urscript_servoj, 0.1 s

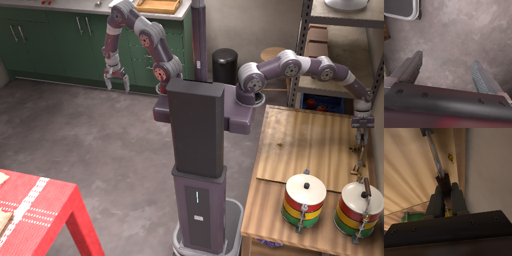R joints 69 71 22 42 -35 50 137, 163 -718 148, -40 -18 -90, 1 -98 19, 17. L joints 72 25 26 104 0 25 -72, 173 527 267, 0 0 -100, 0 100 0, 94. Torso joints 881. Base. Camera -1248 -347 1396, 71 24 -67, 27 -96 -5
servoj([1.1965, 1.2384, 0.3803, 0.7249, -0.6089, 0.8751, 2.3952]) # right
rq_move(209) # right
servoj([1.2499, 0.4396, 0.4460, 1.8223, -0.0020, 0.4344, -1.2480]) # left
rq_move(0) # left
set_torso([0.881])
set_base([0.000, 0.000, 0.0000])

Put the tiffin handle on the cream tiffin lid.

servoj([1.2328, 0.9629, 0.5104, 0.9319, -0.6441, 0.8202, 2.4125]) # right
rq_move(255) # right
servoj([1.2512, 0.4399, 0.4457, 1.8219, -0.0005, 0.4354, -1.2508]) # left
